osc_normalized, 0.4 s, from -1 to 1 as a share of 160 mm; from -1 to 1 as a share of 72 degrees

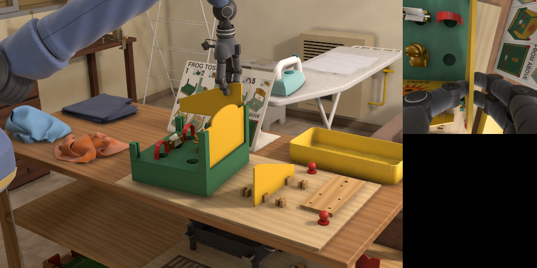R 684 -661 274, 7 0 -100, 98 -21 7, 0, tips 0 -11 176, 15 11 178, -15 11 177. Base. Camera -1088 -1122 807, 89 28 -35, 29 -96 -4

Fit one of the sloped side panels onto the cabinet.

[-0.002, 0.002, -0.064, 0.000, 0.000, 0.000, 1.00, 0.000, 0.000, 0.000, 0.000, 0.000, 0.000, 0.000, 0.000, 0.000, 0.000, 0.000, 0.000]
